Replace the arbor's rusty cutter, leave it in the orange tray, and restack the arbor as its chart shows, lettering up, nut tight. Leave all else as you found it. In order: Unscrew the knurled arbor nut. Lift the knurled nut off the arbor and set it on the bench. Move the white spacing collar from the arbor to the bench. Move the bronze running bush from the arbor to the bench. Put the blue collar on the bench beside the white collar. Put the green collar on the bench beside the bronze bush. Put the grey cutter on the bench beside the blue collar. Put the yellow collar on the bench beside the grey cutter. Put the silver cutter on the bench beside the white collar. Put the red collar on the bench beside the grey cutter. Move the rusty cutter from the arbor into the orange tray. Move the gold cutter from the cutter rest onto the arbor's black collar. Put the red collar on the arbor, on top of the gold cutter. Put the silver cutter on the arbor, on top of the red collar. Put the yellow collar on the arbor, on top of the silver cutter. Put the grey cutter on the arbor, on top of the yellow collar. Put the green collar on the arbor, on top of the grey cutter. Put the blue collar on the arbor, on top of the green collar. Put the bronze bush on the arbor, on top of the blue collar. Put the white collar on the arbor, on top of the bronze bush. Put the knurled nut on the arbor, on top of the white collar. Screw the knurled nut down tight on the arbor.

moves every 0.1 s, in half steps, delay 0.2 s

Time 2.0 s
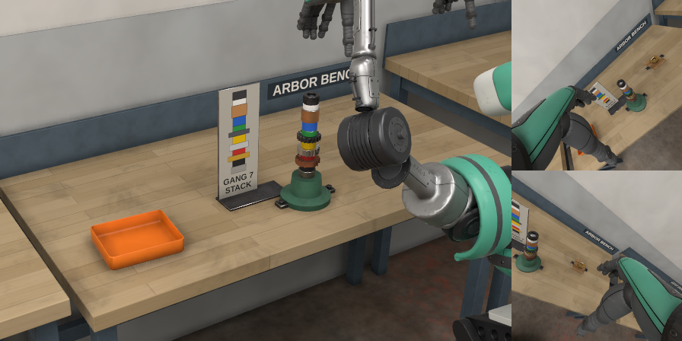C528 R607618650500600500458501591096t515488623i521606624m504606625r487607622l472604602e683622643 L539620610500600499541499409096t515512623i521394624m504394625r487393622l472396602e550635532

hold
B501504502
B504514506
R497500499 L497500499 B509528511
B513541516
B517552521
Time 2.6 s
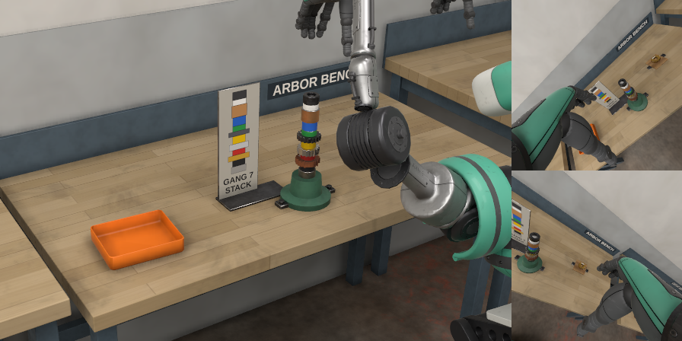C528 R602618648499600499457500590096t515488623i521606624m504606625r487607622l472604602e676622642 L535619608499600499543499410096t515512623i521394624m504394625r487393622l472396602e545635530

B518560524
B519563526
B518561525
B517556524
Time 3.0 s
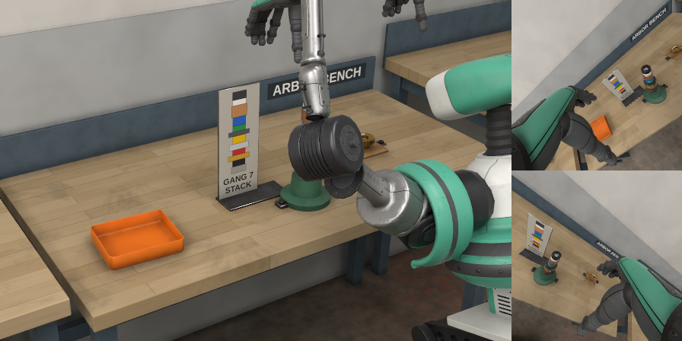C528 R571618641500600499451501587096t515488623i521606624m504606625r487607622l472604602e647622640 L507620596500600499548499412096t515512623i521394624m504394625r487393622l472396602e524635520

B515549520
B512538516
B508524510
hold
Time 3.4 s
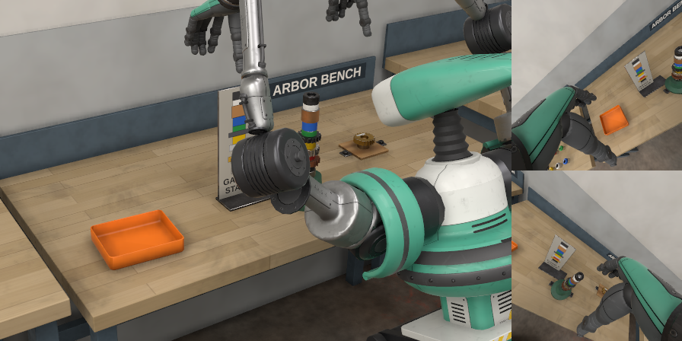C528 R544618632501600500446501584096t515488623i521606624m504606625r487607622l472604602e621622636 L483621584501600499553499415096t515512623i521394624m504394625r487393622l472396602e505635509

hold
hold
hold
hold
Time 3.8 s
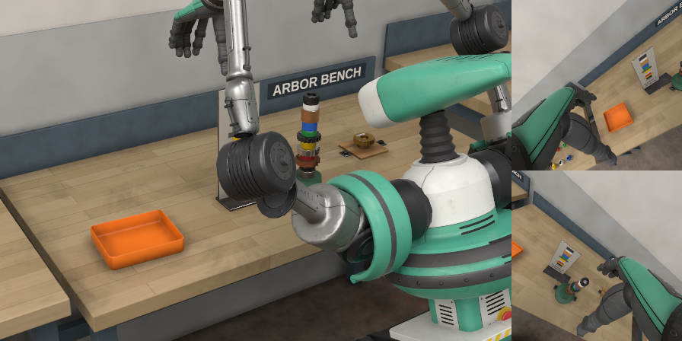C528 R543618632500600500446500584096t515488623i521606624m504606625r487607622l472604602e618622636 L482620583500600499554499416096t515512623i521394624m504394625r487393622l472396602e503635508

hold
hold
hold
hold
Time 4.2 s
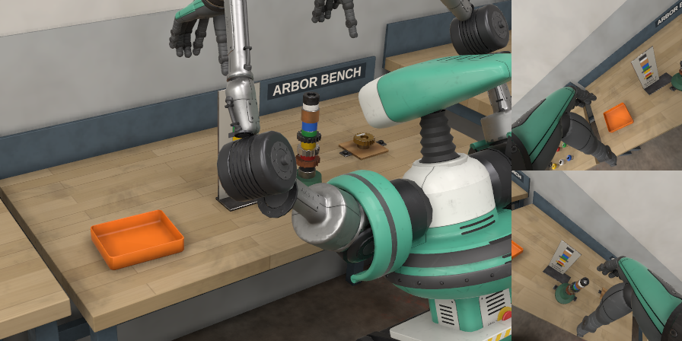C528 R542618632500600500446501584096t515488623i521606624m504606625r487607622l472604602e618622636 L481620582501600499554499416096t515512623i521394624m504394625r487393622l472396602e503635507

hold
hold
hold
Li501500500r500511501l500502501
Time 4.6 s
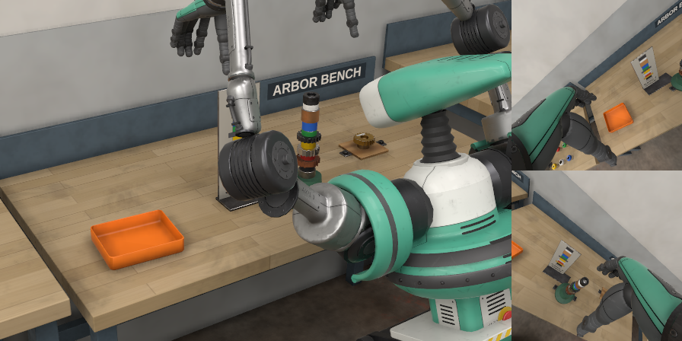C528 R542618632500600500446501584096t515488623i521606624m504606625r487607622l472604602e618622636 L481620583500600499554499416096t515512623i521394624m504394625r487393622l472396602e503635508

Li502500500m501500500r500542494l502524507
Lm502500500r502564467l506554496
Li502500500r503553448l507562468
Lr502526452l504540454
Ll502514464
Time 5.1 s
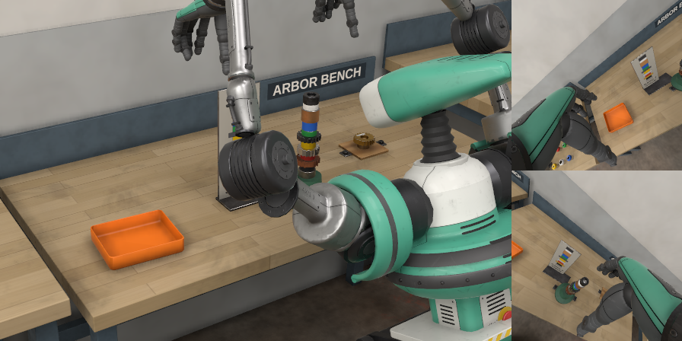C528 R542618632500600500446501584096t515488623i521606624m504606625r487607622l472604602e618622636 L481620583500600499554499416096t515512623i523395624m505394625r488448605l475435607e503635508

Lr500500492
Lr500499497l501500497
Rm500498500 Ll501500498
Ri498500500m500481499r500489501l500498501 Ll501500498
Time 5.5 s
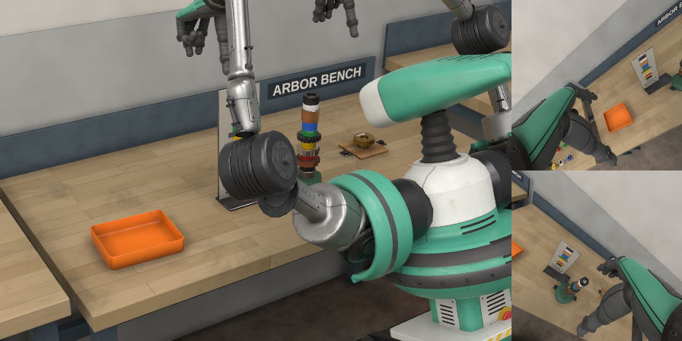C528 R542618632500600500446501584096t515488623i521606624m504606625r487607622l472604602e618622636 L481620583500600499554499416096t515512623i524395624m506394625r490460567l479462564e503635508

Ri496500500m500456485r500458494l502476507
Ri495500500m502444462r502436467l506446496 Ll500500498
Ri496500500m502457456r503447447l507438468
Rm502480467r502475452l504460454
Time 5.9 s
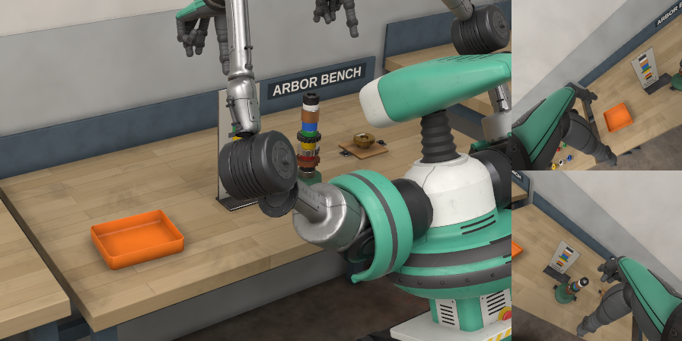C528 R542618632500600500446501584081t515488623i518606624m504563611r488565615l474579609e618622636 L481620583500600499554499416096t515512623i524395624m506394625r490460566l479462562e503635508

Rl502486464 Ll500499499
Rm500498493r500500493
Rm500500495r500500498l501500497
Rl501500498 Le507496497
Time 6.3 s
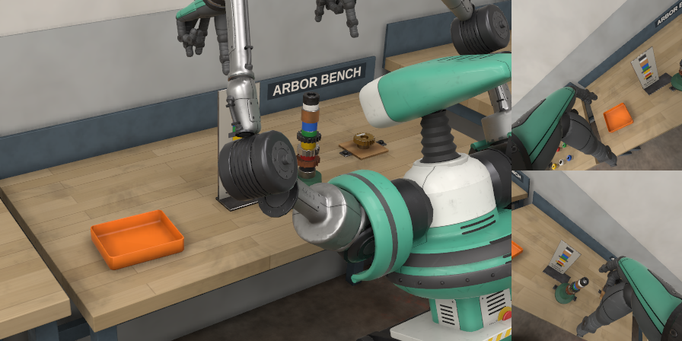C528 R542618632500600500446501584072t515488623i515605624m506543578r490540568l478538564e618622636 L481620583500600499554499416096t515512623i524395624m506394625r490459566l478461560e503635508

Rr500500499l501500498 Le520488492
Le532484487
Rl500500498 Le536480488
R503500501t500503501i500492502l500501498 L502502499t500497501i500506501m500503500e534484488
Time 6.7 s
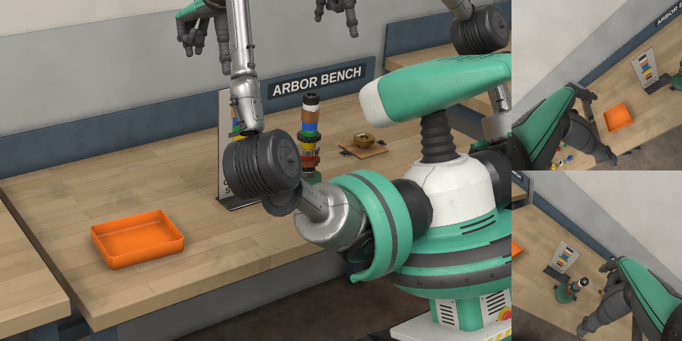C528 R542618632500600500446501584072t515488623i515605624m506544574r490540566l479538562e618622636 L481620583500600499554499416096t515512623i524395624m506394625r490459566l478461560e506633506

R509504507t500508501i500487501l500501498 L500512500t500492501i500511501m500508500e518496486
R520510518497500503500t500511501i500484501 L498530501t500488501i500514501m500512500
R539518534496500506500t500511501i500488500 L499558503t500488501i500512500m500512500
R557528550493500509500t500512500i500488500 L498586505t500488500i500511500m500512500
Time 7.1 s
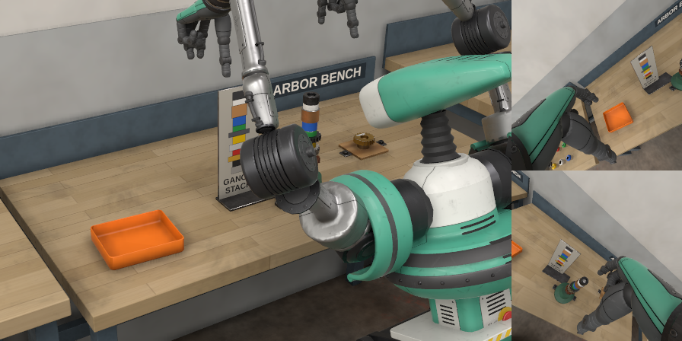C528 R544619633500600499446501584058t515495624i515592625m506544574r490540566l479539560e620623638 L481623582500600499554499416087t515505624i524405626m506401625r490459566l478461560e510632503

R572536561492500512500t500512500i500494500 L498604505t500488500i500511500m500512500
R579538567492500512500t500511500i500495500 L498612505t500489500i500510500m500512500e462576466
R582540570492500512500t500504500i500495500 L497616503t500495500i500504500m500505500e462582470
R580542571492500512500t501518498i502478497m500500498r500501498l500500498 L497616503t500496500i500503500m500505500e459588478
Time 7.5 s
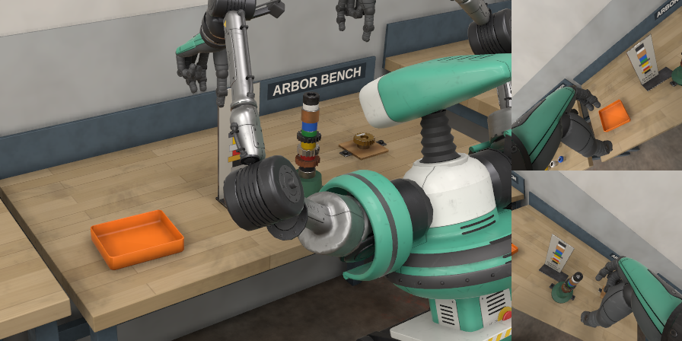C528 R557626644492600494446500584039t515509625i516582625m506544574r490540566l479539560e636631652 L480642583500600499554499416058t515491625i524419626m506416625r490459566l478461560e503645496

R578548570492500512500t500502500i500498500m501500500r500501500l501500500 L497616503t500497500m500503500e459594484
R571554570493500514500t500502500i499500500l501500500 L500616506t500497500e476584484
R563562572491500515500i498511501m500500501r500500501l500500501 L502614510498504501500t500496500i500503500m500502500e501558476
R556570570491500515500 L505606513498508501500t501485498i499508499m500508498r500500498l501500498e520530470
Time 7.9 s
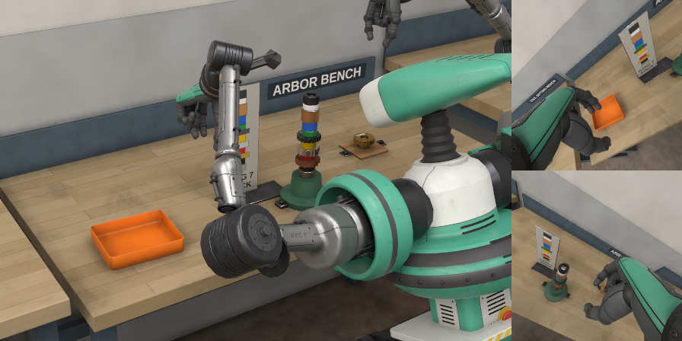C528 R571635658483598489446500584028t516516624i516574625m507543574r490541566l479539559e655645662 L480666584501600500554499416050t515486625i524422626m506421625r490459566l478461560e496663492

R547576567490500513500i500503500 L513582521500516500500t500499500i500499500m501500500r500501500l501500500
R538584567490500513500 L522556528500524500500i500497500r500500501
R526590565491500515500 L528528538500532500500m500496501l500500501
R521594563493500514500 L532510543500538500500
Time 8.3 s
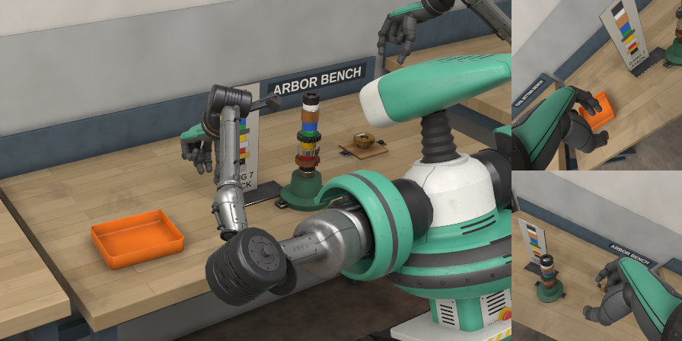C528 R581650672473595482446500584032t515515624i515579625m506543574r490540566l478539560e672661663 L482683588500600499545499411043t515481624i524423625m506423625r490460566l479461559e498668488

R515596559493500514500 L535494544500540500500
R512594558492500512500 L537486543500540500500
R511590554492500512500 L537480543500540500500
R509580548494500511500 L535478544500540500500
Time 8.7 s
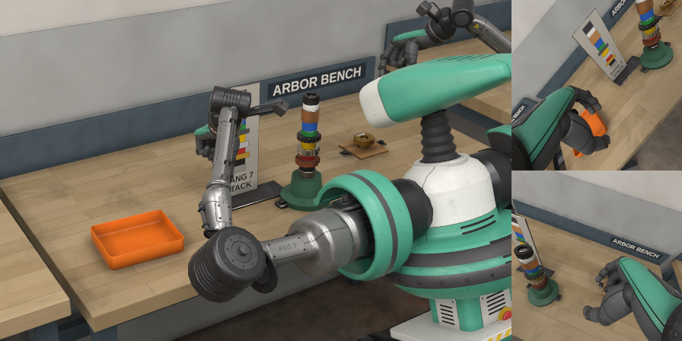C528 R584670684464590477446500584032t515515624i515579625m506544574r490540566l478539560e684674658 L489684597500600499519499402048t515484625i524422625m506422625r490460566l479461560e488673498

R508560536495500509500 L535476544500540500500
R505538522498500505500 L535476544500540500500
R502516510 L537476543500540500500
R501504502 L538476545500540500500
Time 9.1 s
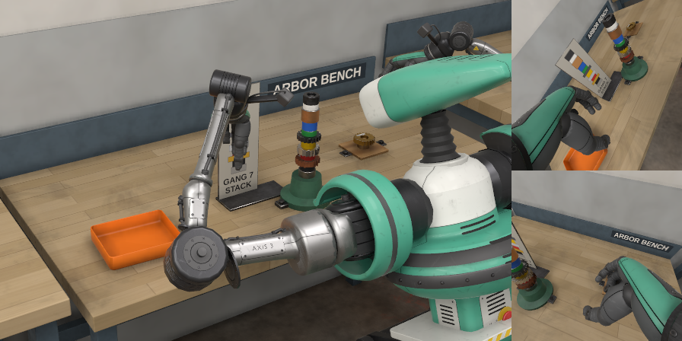C528 R585683692459587473445500584032t515515624i515579625m506544574r490540566l478539560e690678654 L496679606500600499491499400048t515484625i524422625m506422625r490460566l479461560e476685521

L537476543500540500500
L537476543500540500500
L537476543500538500500
L539476543500540500500
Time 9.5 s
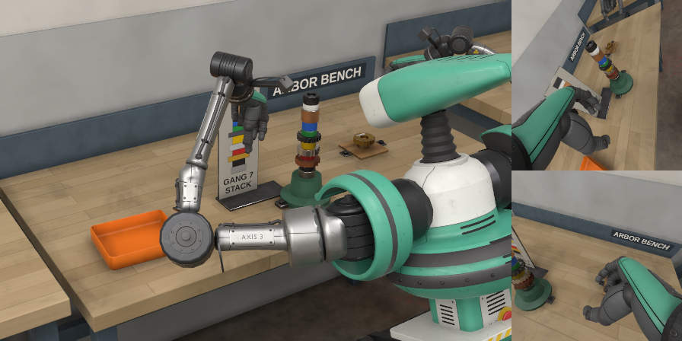C528 R585683692459587473445500584032t515515624i515579625m506544574r490540566l478539560e690678654 L503674615500600499464499407048t515484625i524422625m506422625r490460566l479461560e473688542

L539478543500540500500e508480568
L537478543500540500500e510472556
L535476544502538499500e512470558
Re501496497 L537476543502538499500e516472561
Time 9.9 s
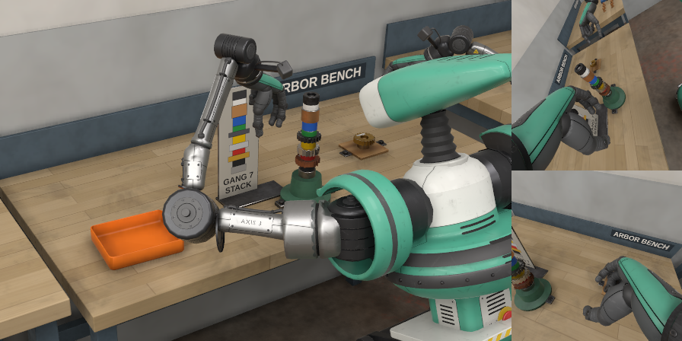C528 R585683692459587473445500584032t515515624i515579625m506544574r490540566l478539560e690678654 L511670624500600499440499420048t515484625i524422625m506422625r490460566l479461560e474684557

R500500500498500501500 L537478543500540500500e519468557
L535474544500540500500e523466558
L534474542502540499500e527466556
L537476543502538499500e531464555
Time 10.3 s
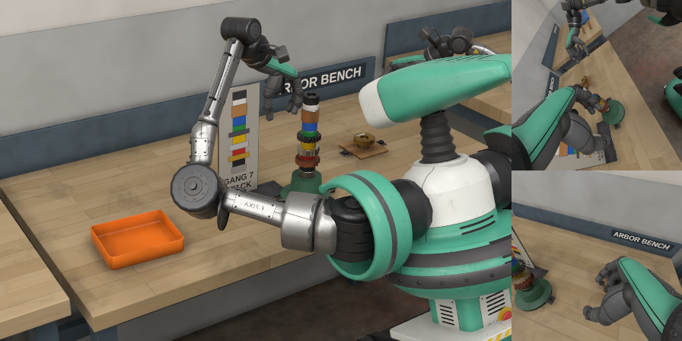C528 R585683692458587473445500584032t515515624i515579625m506544574r490540566l478539560e690678654 L518665633500600499420499440048t515484625i524422625m506422625r490460566l479461560e478677569

L537476543502538499500e535462555
L537480543500540500500e539462555
L534482547500540500500e544458551
Re501504502 L533484549500540500500e550454549
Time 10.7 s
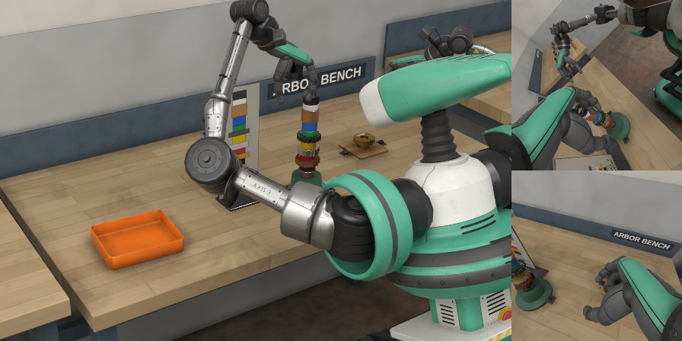C528 R585683692459587473445500584032t515515624i515579625m506544574r490540566l478539560e690678654 L525661642500600499407500464048t515484625i524422625m506422625r490460566l479461560e485670580

L532490552503538501500e554456549
L529498557500538500500e563460550
L526500559500538500500e568452546
Re498510505 L521508556500534500500e573456542
